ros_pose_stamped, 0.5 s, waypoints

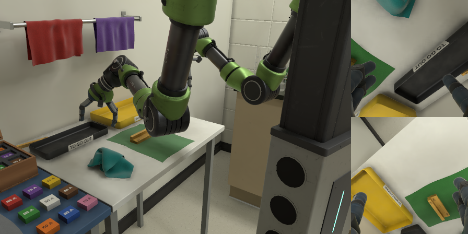R 642 -184 202, 16 6 -98, -97 20 -15, 126, tips 0 -75 146, 12 74 147, -12 74 147. L 627 217 117, 24 7 -97, 48 86 18, 102, tips 0 60 146, 12 -59 147, -12 -59 147. Base. Camera -380 614 549, 74 -56 -37, -60 -80 2
right_pose: {position: {x: 0.6423, y: -0.1842, z: 0.2019}, orientation: {x: -0.631, y: 0.771, z: -0.029, w: 0.082}}
right_gripper: {position: 0.1261}
right_thumb: {thumb_x: 0.0000, thumb_y: -0.0749, thumb_z: 0.1456}
right_index: {index_x: 0.0115, index_y: 0.0737, index_z: 0.1467}
right_middle: {middle_x: -0.0115, middle_y: 0.0737, middle_z: 0.1467}
left_pose: {position: {x: 0.6266, y: 0.2174, z: 0.1171}, orientation: {x: 0.256, y: 0.959, z: 0.066, w: 0.105}}
left_gripper: {position: 0.1020}
left_thumb: {thumb_x: 0.0000, thumb_y: 0.0604, thumb_z: 0.1458}
left_index: {index_x: 0.0115, index_y: -0.0587, index_z: 0.1472}
left_middle: {middle_x: -0.0115, middle_y: -0.0588, middle_z: 0.1472}
base: {forward: 0.0000, left: 0.0000, turn_left: 0.000}

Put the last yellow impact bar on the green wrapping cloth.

right_pose: {position: {x: 0.6422, y: -0.1843, z: 0.2019}, orientation: {x: -0.631, y: 0.771, z: -0.030, w: 0.082}}
right_thumb: {thumb_x: 0.0000, thumb_y: -0.0748, thumb_z: 0.1456}
right_index: {index_x: 0.0115, index_y: 0.0736, index_z: 0.1468}
right_middle: {middle_x: -0.0115, middle_y: 0.0736, middle_z: 0.1468}
left_pose: {position: {x: 0.6539, y: 0.3031, z: 0.1150}, orientation: {x: 0.074, y: 0.980, z: 0.068, w: 0.172}}
left_gripper: {position: 0.1142}
left_thumb: {thumb_x: 0.0000, thumb_y: 0.0679, thumb_z: 0.1454}
left_index: {index_x: 0.0115, index_y: -0.0667, index_z: 0.1467}
left_middle: {middle_x: -0.0115, middle_y: -0.0670, middle_z: 0.1467}
